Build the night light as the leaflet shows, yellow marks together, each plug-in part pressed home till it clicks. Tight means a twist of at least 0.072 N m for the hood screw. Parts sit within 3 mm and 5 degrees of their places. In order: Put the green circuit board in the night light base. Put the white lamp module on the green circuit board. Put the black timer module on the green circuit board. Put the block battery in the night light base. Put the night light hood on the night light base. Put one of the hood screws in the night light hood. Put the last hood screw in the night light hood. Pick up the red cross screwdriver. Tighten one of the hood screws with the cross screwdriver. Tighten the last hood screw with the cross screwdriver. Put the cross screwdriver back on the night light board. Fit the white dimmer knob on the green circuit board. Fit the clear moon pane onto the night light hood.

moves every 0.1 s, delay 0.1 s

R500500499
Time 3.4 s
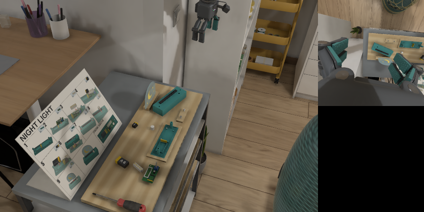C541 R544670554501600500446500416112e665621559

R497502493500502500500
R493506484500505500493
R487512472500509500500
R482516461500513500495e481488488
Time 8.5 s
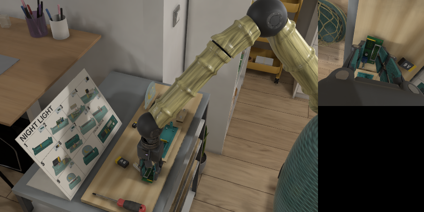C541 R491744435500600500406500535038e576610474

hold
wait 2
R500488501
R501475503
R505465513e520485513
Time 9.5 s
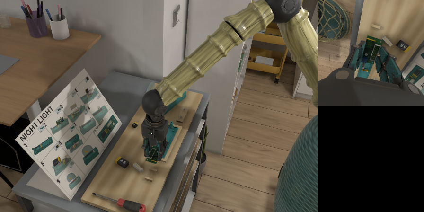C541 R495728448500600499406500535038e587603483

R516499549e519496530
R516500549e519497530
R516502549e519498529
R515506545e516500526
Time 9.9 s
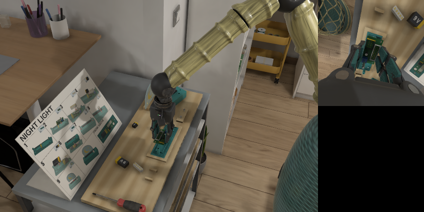C541 R502728469500600499406500535038e596601497

R513511539e511503522
R508519526e501506514
R504524512e492507505
R501522503e489506500
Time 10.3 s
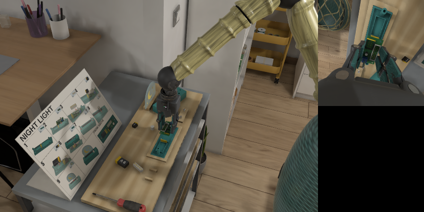C541 R506734484500600499406500535038e600602507

R500516499e491505499
R500508499
hold
hold
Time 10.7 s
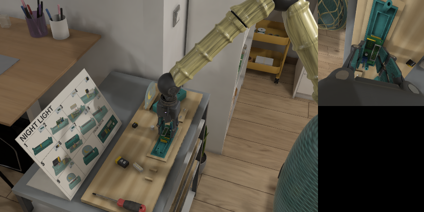C541 R506740484500600500406500535038e597605507

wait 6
R500501502
R500503504500499500500
R500504503
R500505501
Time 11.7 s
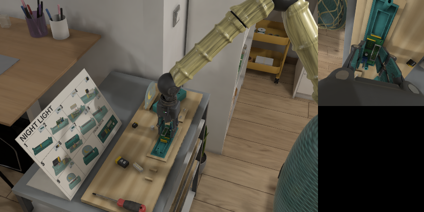C541 R506741485500600500406500534038e597605507

R500507499
R500508499
R500506500
hold
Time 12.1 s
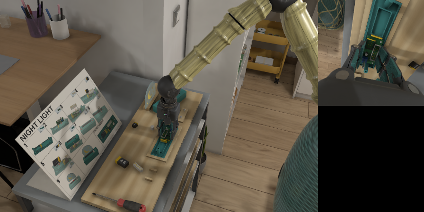C541 R506744485500600500406500534038e595606507

hold
R500504500
R500506500
R500508500
R500510500
R500510500
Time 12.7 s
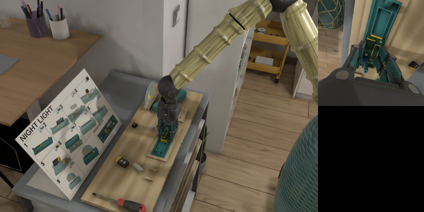C541 R506744485500600499406500534038e595606507

hold
R500506500
R500502500e500500499
R501499500e502499500
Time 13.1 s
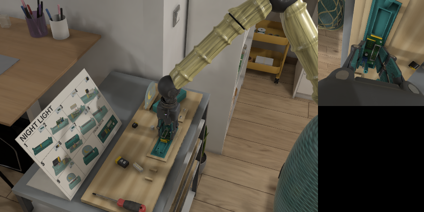C541 R506744485500600499406500534038e595606508

R501496500e502498499
R500496500
hold
R500498500
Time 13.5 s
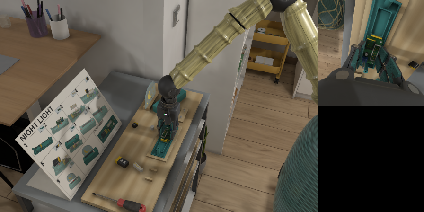C541 R506743485500600500406500534038e595606508

hold
hold
R500501500
R500503500500500500510
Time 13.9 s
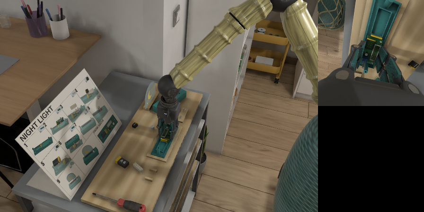C541 R506743485500600499406500534038e596606508

R500503500500500500508
hold
hold
hold
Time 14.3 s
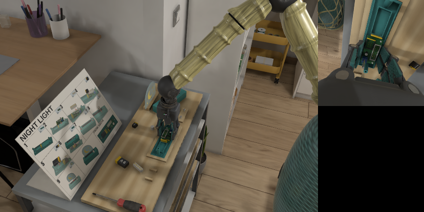C541 R506744485500600500406500534047e595606508

hold
R500487500
R500473499
R500465498500498500500e518489502
R499468496500494500503e516493506
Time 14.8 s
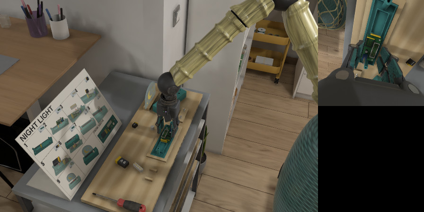C541 R506738485500600500406500534047e598604507

R492475489500478500500e506502512
R485483479501461500500e494512518
R481490474501452500500e485520521
R480495472500448500500e480524520
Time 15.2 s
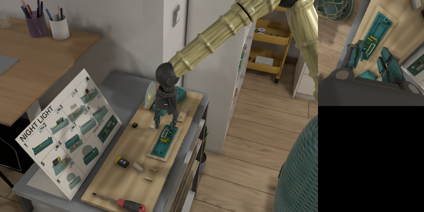C541 R503727480499600500400499502050e601604512

R480498471500447500500e477527517
R480499471500447500503e475528514
R480500471501447500500e474529512
R480500471500447500503e473529509
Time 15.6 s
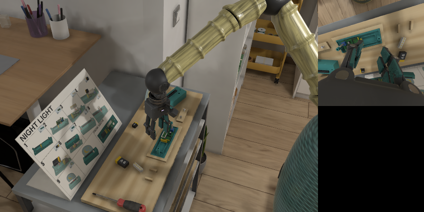C541 R495725468500600500428500430052e591615519

R480501471500447500500e473529505
R480501471500447500500e473529502
R481502471500447500500e473530500
R481503471500448500503e473530497
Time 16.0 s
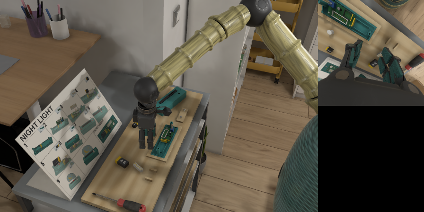C541 R486725455500600500500500400054e580628521

R480508472500448501500e472531494
R481514473500451501500e473530493
R487522481500466500500e479526495
R494528490500482500500e485520497
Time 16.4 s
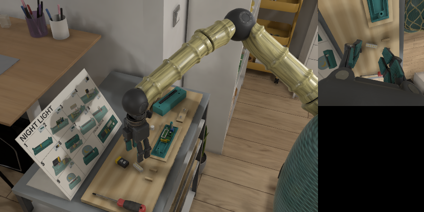C541 R478728443500600500570500428057e568641519

R498525497500493501500e492514500
R500518499500498501500e496509501
R500509500
hold
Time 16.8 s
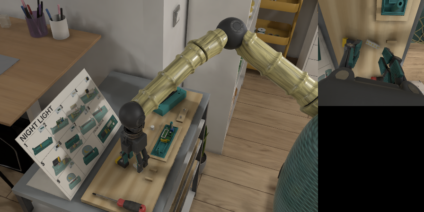C541 R476739441500600500581500441057e563648518

hold
hold
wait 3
R500505498500500500493
R500511497
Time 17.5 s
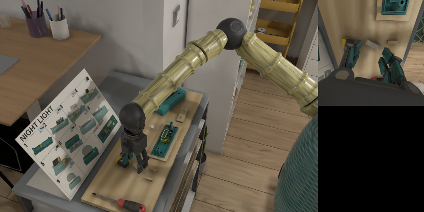C541 R476739440500600500581500441057e563648518

R500513498
R500512499500501500500
R501510500
R501508500500501500500
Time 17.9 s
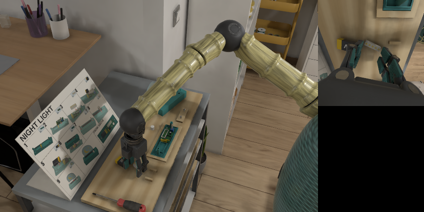C541 R476745440500600500580500440050e561650517

R500505500500504500500
R500501500500508500497e499500499
R500499500500510500500
R500500500500510500500
